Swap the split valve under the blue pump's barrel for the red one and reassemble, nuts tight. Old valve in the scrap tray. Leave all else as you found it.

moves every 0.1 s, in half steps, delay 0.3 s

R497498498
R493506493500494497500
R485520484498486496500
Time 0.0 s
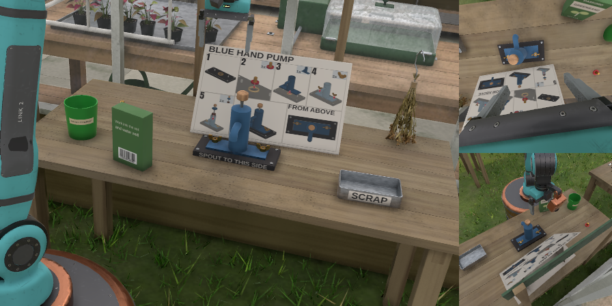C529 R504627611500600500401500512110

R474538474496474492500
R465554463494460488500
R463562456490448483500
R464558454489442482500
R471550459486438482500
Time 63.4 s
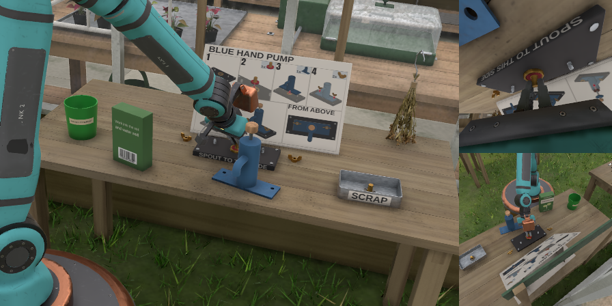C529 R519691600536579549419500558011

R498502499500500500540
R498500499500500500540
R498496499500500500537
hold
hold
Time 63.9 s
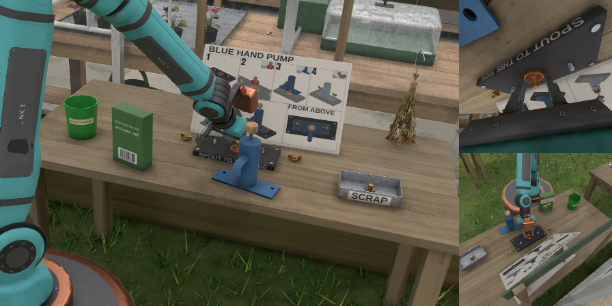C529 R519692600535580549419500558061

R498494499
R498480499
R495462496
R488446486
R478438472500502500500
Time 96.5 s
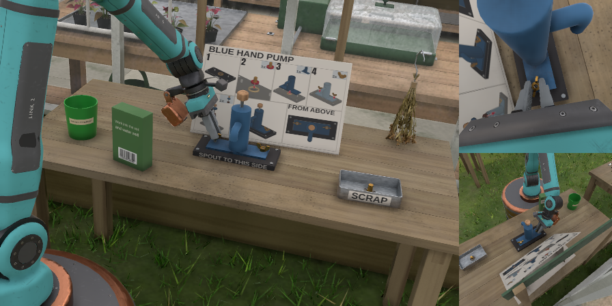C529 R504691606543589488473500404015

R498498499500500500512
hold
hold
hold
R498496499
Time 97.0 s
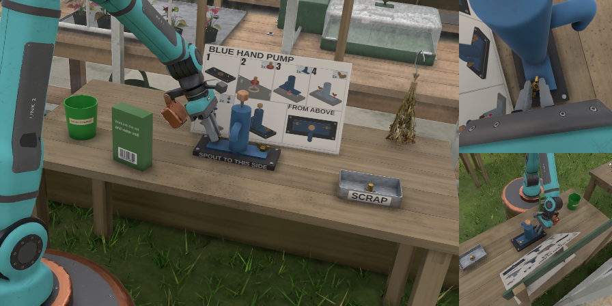C529 R504692606543589487473500404027

R498488499
R498478499501502498500
R498468499501516498500
R498466496501528498500
R498476496500524500500
hold
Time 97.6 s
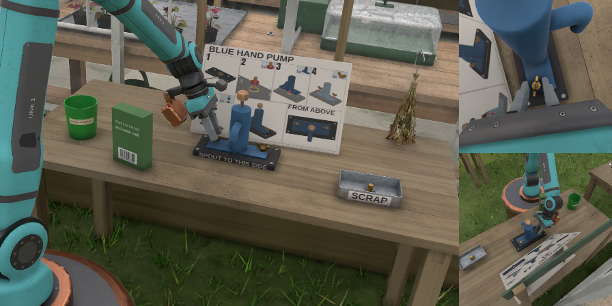C529 R504689606543589487470500405027

hold
hold
R503498510500500500473
R508502520501500498500
R512504528509500491500
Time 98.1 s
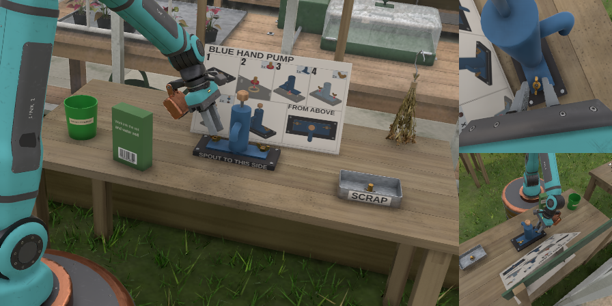C529 R504686605542589482460500408027

R512506528518500486500
R510508517517500487500
R506514505507500493500
R506514495499500494500
R508512489495500494500
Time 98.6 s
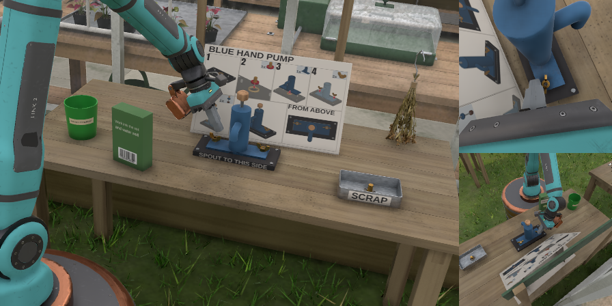C529 R506688611547588489460510409000

R510504480490500493500
R507500473486500495500
R502498467484502498500
R493498463480502503500
R477498464482502511500
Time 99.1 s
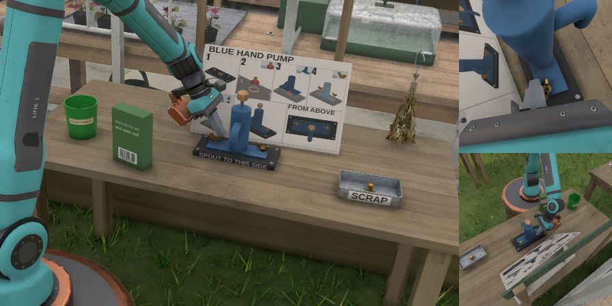C529 R508690608551585484460507409000

R462498467483500520500
R451498482492500524500
R446498503501502526500
R456496527512502521500
R468494541521502515500
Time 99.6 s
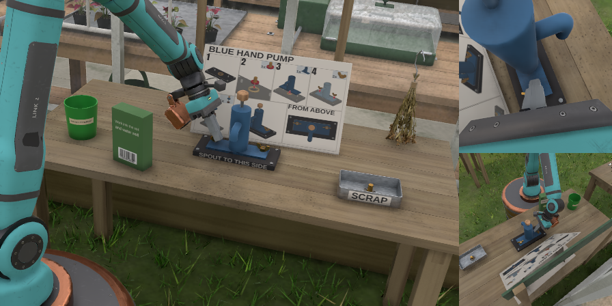C529 R503691601542587474460492409000

R493496547526500504500
R513496547527500493500
R533498536520500482500
R546498519510500475500
R549500494497500473500
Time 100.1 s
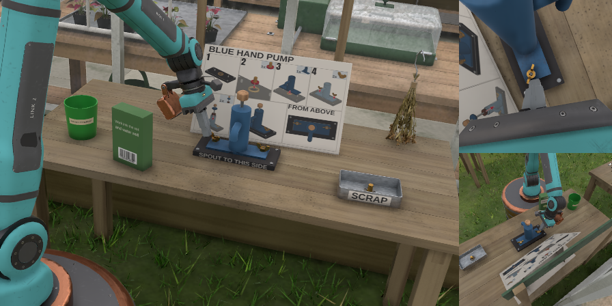C529 R498690609534593487459502409000

R542500473488500476500
R526498457479500485500
R508498449475502494500
R484498451475502507500
R465498460480502518500
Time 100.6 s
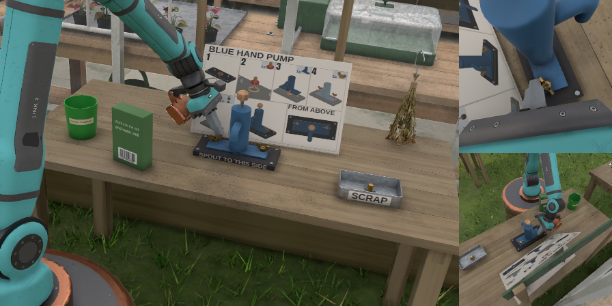C529 R508691608550585485460506408000

R450498476490502525500
R445496497500500527500
R452496525512500524500
R466496540520500517500
R490496547526502504500
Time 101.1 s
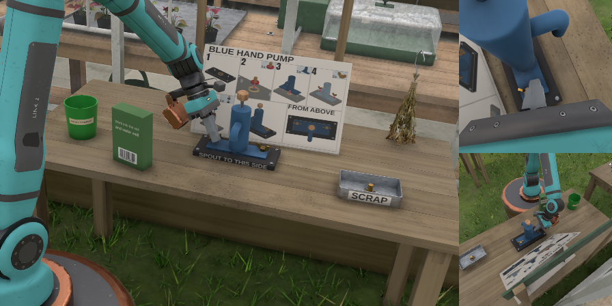C529 R501691601539588474460491409000

R512496548526502494500
R532498538520502482500
R544500522512500477500
R547500497500500473500
R543498475490500476500
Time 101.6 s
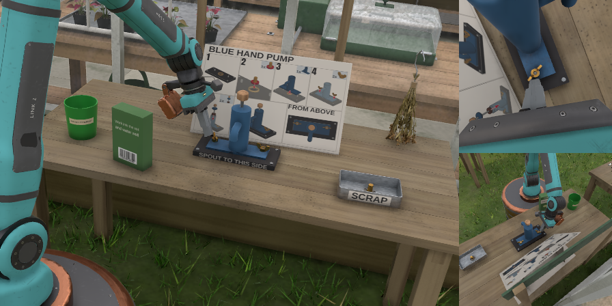C529 R500691611537592489459505409000

R528498458480500483500
R509498450475500494500
R485498452474502506500
R468498459478502516500
R454498474488502523500
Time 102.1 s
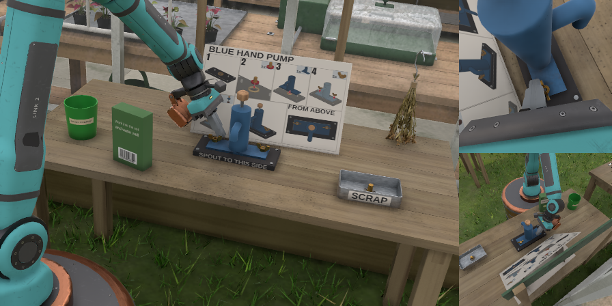C529 R508691606550585482460504408000

R446498496500502527500
R450496521512500524500
R463496537520500517500
R488494548525500506500
R509496549525502496500
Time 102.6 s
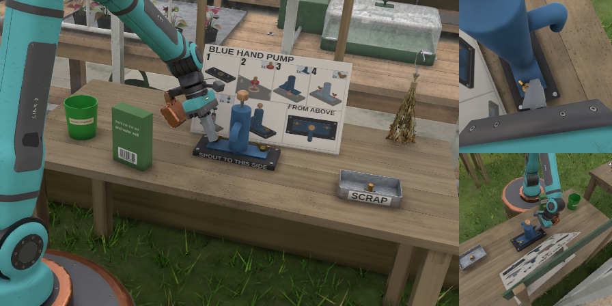C529 R499691602536590476460491409000

R529498538521502485500
R544500522514500478500
R548500498502500474500
R545498479490500476500
R530498462480502483500
